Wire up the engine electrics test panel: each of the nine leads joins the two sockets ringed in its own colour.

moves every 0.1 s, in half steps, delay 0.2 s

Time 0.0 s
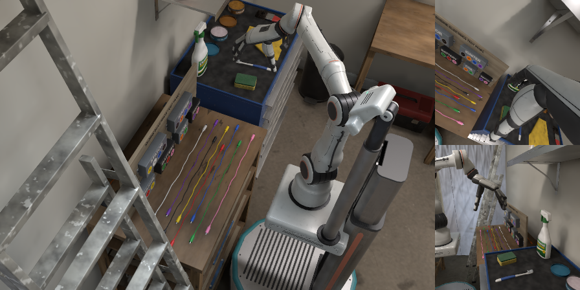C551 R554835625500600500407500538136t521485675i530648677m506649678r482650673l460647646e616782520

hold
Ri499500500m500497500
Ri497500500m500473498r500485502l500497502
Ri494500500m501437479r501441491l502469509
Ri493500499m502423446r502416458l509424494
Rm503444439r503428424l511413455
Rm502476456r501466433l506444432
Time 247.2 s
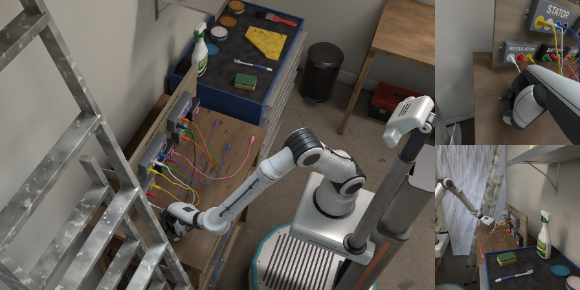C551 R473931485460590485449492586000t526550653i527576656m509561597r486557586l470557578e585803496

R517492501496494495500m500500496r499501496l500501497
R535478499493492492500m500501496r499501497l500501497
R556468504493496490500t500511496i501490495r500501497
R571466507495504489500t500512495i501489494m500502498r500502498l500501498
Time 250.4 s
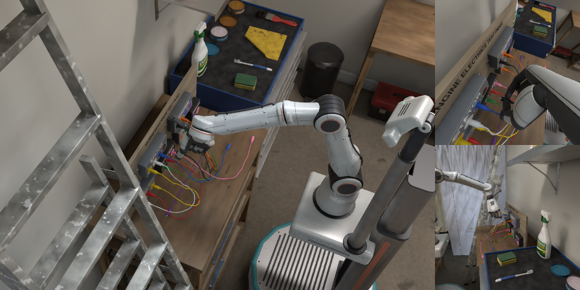C551 R485883544456588484536534587000t525551655i526576657m509564589r485561579l469560572e605789519

Rt501506497i501495497
hold
hold
hold
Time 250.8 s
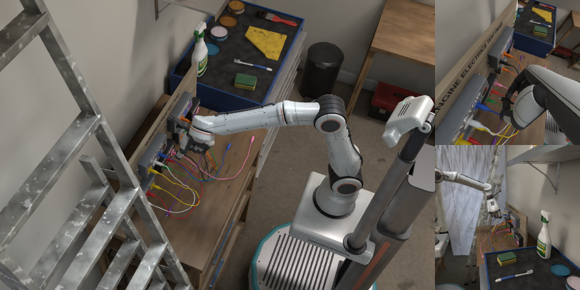C551 R484883544456588484536534587000t526550655i526576657m509564588r486561579l469560572e605789519

hold
R502500499
hold
hold
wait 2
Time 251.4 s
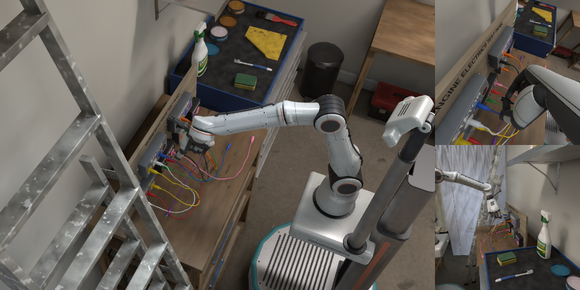C551 R484883544456588484536534587000t526551655i526576657m509564588r486561579l469560572e604789519

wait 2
R485496511499498498500
R469496520499496496500
R463498522
R468498518t500507497i501493497
R477496513t501508496i502492496
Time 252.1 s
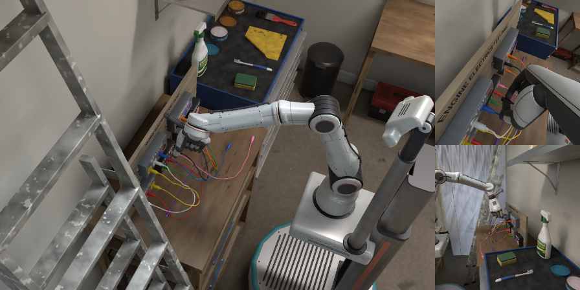C551 R479883547458589483535534587000t526551655i526576657m509565588r486561579l469560572e599791520

R484498509t500507497i501493497
R489498505t501506497i501495497
R491498505
R497496503
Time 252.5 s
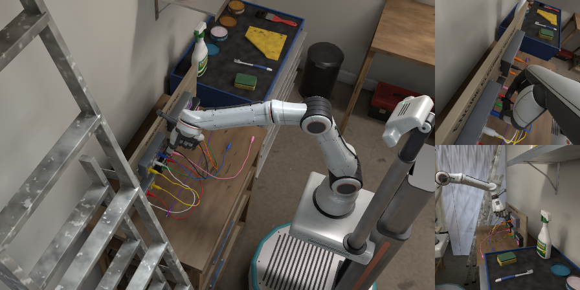C551 R474883549458589483535534587000t525551655i526576657m509564588r486561579l469560572e595794521

R499496503t501507497i501493496
Rt501508496i501492495
Rt502509496i502491495
Rt502513494i503487493m500499501r500500501l501499501
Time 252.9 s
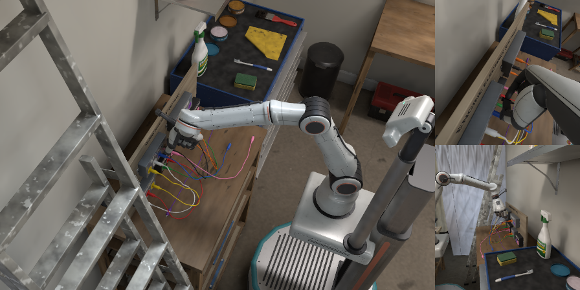C551 R474883549458589483535534587000t525551655i526576657m509564588r486561579l469560572e594794521

R499496503t503522489i504479487m500499503r500499502l501499502
R498494501t505529483i506473480m500499502r500500501l501499501
R498492501t505529483i505472479
Rt506530482i506471478m500500499r500501499l500501499
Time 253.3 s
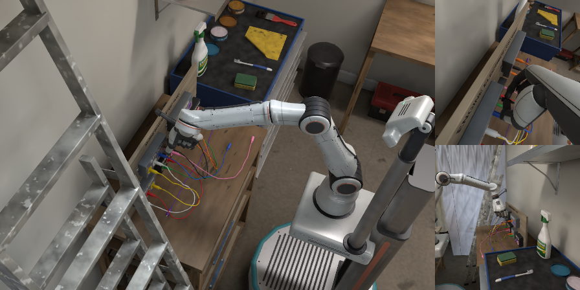C551 R473883549457589483535534587000t524551655i527576658m509563591r486561581l469559573e594794521

R499500503i507471479
R499504504m500501499
R499506504
hold
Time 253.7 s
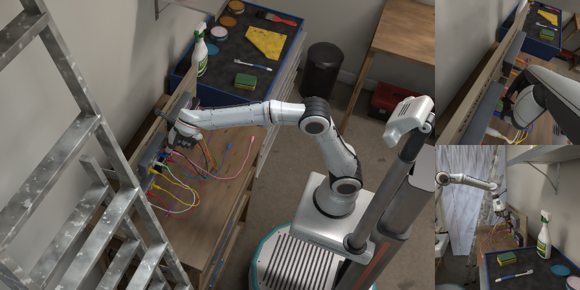C551 R473883549457589483535534587000t524551655i526576658m509564590r486561580l469560572e594794521

R499500504
R501498502
R501496502
hold
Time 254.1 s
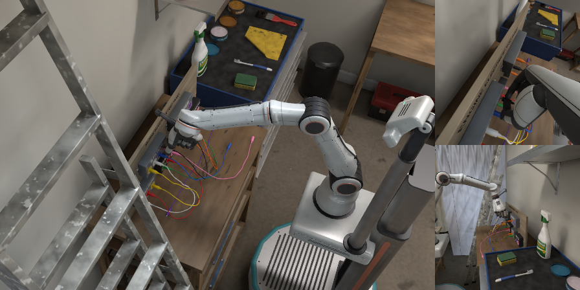C551 R473883549457589483535534587000t524551655i526576658m509564589r486561580l469560572e594794521

hold
R506498500t506529483i507473480m500500499r499500499
R512498498t505525486i505476483
R518498497t505521489i505480486
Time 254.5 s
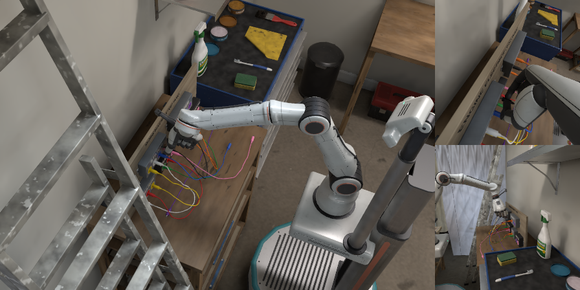C551 R473883549457589483535534587000t524551655i526576658m509564589r486561580l469560572e594794521

R517498495t503518491i503484490m500500499r500501498l500500499
Rt502513494i502488493m500501497r500501497l500501498
Rt502509496i501492496r500502497l500501498
Rt502508496i500493496m500500499r500501499l501500500
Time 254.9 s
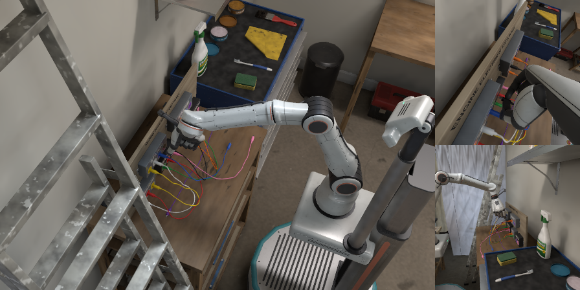C551 R476883548457589483535534587000t525551655i527575657m509564587r485561578l468560571e596793521

Rm500499502r500500501
hold
Rm500500502l501499501
R503498501497498497500t502508497r500500501
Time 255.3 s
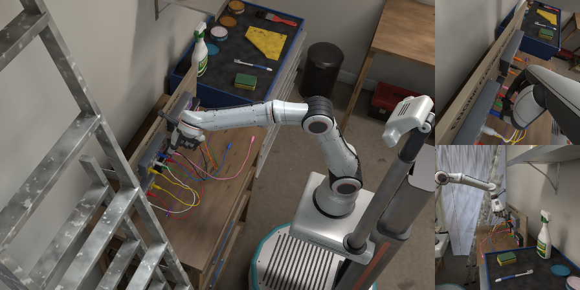C551 R476883548457589483535534587000t525550655i526576658m509564587r486562578l468560571e596793521

R499498503496498493500
R495498506496498493500
R494498506
R494498506
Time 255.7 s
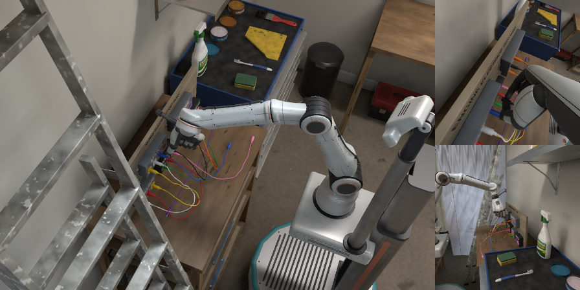C551 R475883548461590480536534587000t525550656i526576658m509564588r486562579l469559572e594794521

R493498504
R495498504
Rt501508496
R501498502t502509495i502492495m500500501
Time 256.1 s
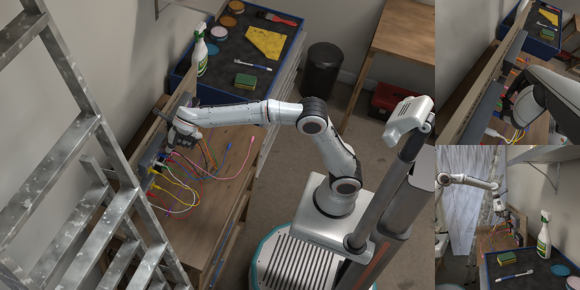C551 R474883549461590480535535587000t526550656i526576658m509564588r486562579l469559572e592795522

Rt502511495i502490494
Rt501512495i502489494
Rt501513494i502488493
Rt503520490i504482489m500499501r500499501l501500502
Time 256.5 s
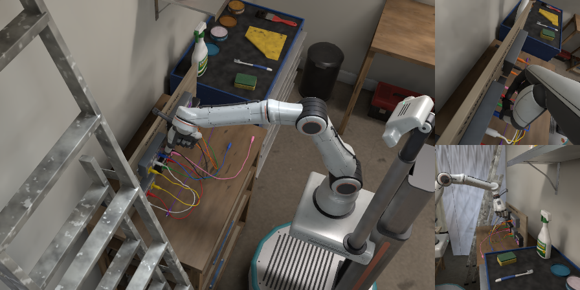C551 R473883549461590480535535587000t526550656i526576658m509564589r486562579l469559572e592795522

R501494502t504529483i506474481
Rt505531481i507472479l501500501
R499494504t504531481i507471479
R499496504t504531481m500501500r499501499l500500499
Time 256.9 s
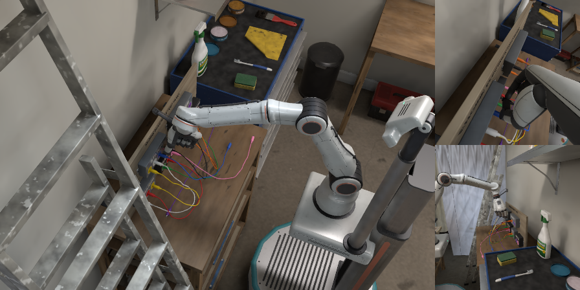C551 R473883549461590480535535587000t526551656i526576658m509563590r486561580l469559573e592795522

R499502504m500501499
R499504504
R499506504
R499504504
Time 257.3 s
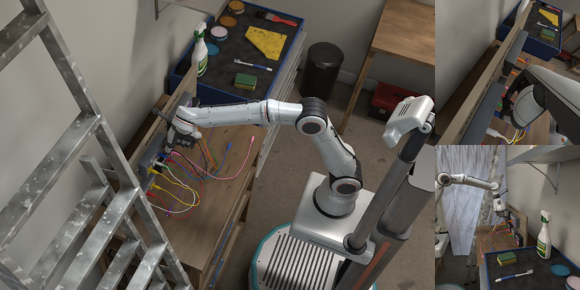C551 R473883549461590480535535587000t525551656i526575658m509564589r485561580l468559572e592795522

R499500504
R499496503
hold
hold
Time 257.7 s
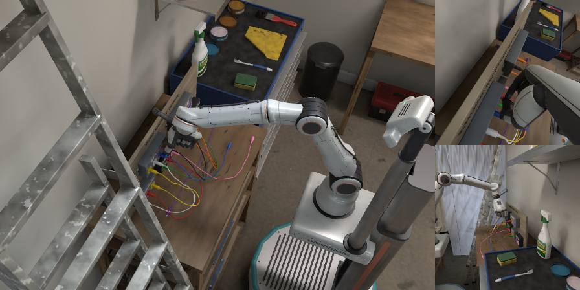C551 R473883549461590480535535587000t525551656i526575658m509564589r485561580l468559572e592795522

R501498502
R503498501
R502496499
hold
hold
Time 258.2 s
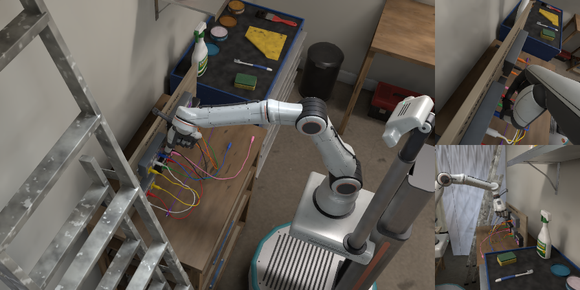C551 R473883549461590480535535587000t525551656i526575658m509564589r485561580l468559572e592795522

R501496502
R499496503
hold
R497498503
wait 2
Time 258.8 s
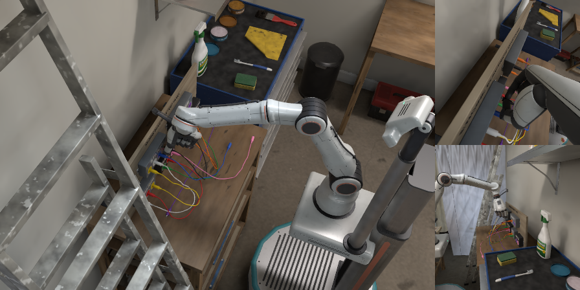C551 R473883549461590480536535587000t525551656i526575658m509564589r485561580l468559572e591796522

R497496503499498498500
R497496503499498496500
R495496504499500496500
R494496506499500496500
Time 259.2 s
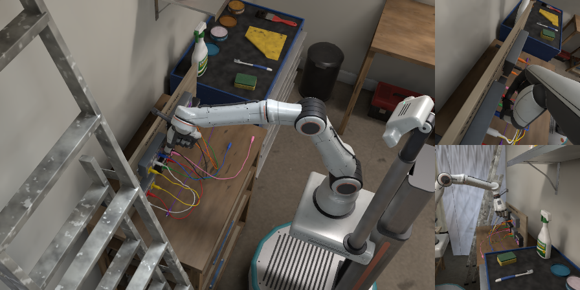C551 R473883549463590479535535587000t525551656i526575658m509564589r485561580l468559572e591796522

R488496508
R484496509
hold
hold
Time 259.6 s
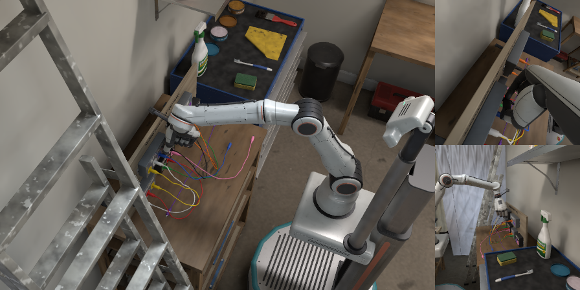C551 R472883549465591479536534587000t524552655i526576658m509564589r485561580l468559572e588798522

R493498504
hold
hold
R501498502t503518491i504483489
